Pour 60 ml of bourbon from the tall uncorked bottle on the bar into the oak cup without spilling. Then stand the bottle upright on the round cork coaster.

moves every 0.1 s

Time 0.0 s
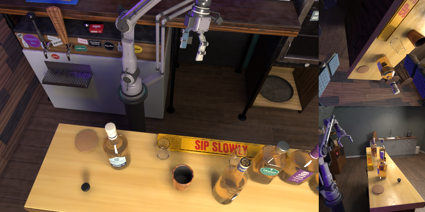C554 R530656427484592464539472412106

hold
R501501498500501499500
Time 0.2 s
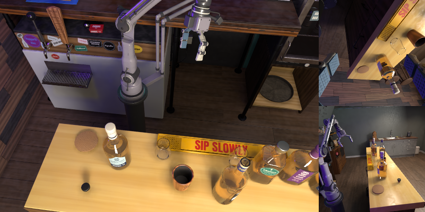C554 R530656427484592464539472412106

R502503494499502497500
R504506487499505494500
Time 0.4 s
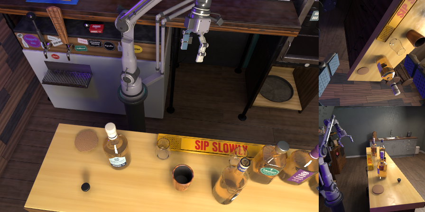C554 R530657426486592464537471412106

R507508480498508490500
R509510474498509488500
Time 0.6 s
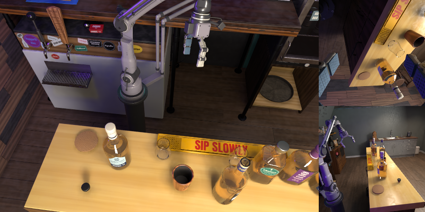C554 R532659420492593463527466410106

R510511471498510486500
R510512469497511485500
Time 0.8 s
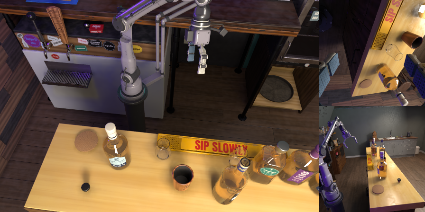C554 R534662413499593462516463409106

R510512469497511485500
R510512468497511486500
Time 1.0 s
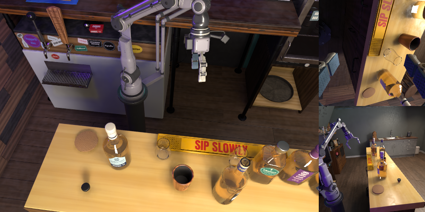C554 R537664406506591460504460409106

R510511467497511486500
R510511467497511485500
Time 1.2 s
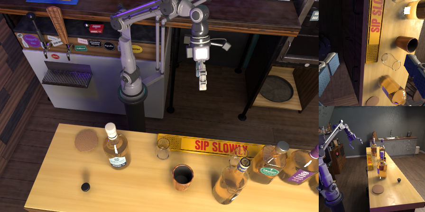C554 R539667399512590457491458410106

R509511467497511485500
R509511467497511485500
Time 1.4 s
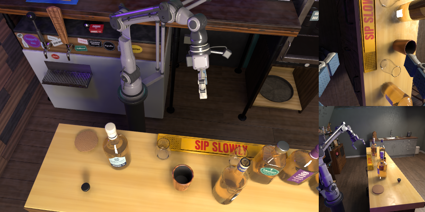C554 R541669391518587454479458412106

R509510467497511485500
R509510466497511485500
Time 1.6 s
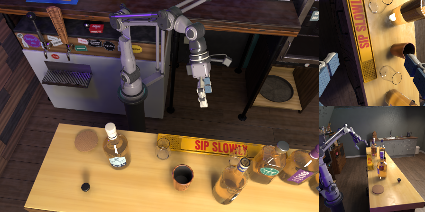C554 R543672384524584451467459415106

R508511465497511486500
R507511465497511485500
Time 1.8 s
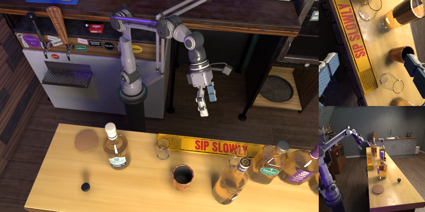C554 R545674376529580447455462419106

R507510465497510485500
R507510464498510485500
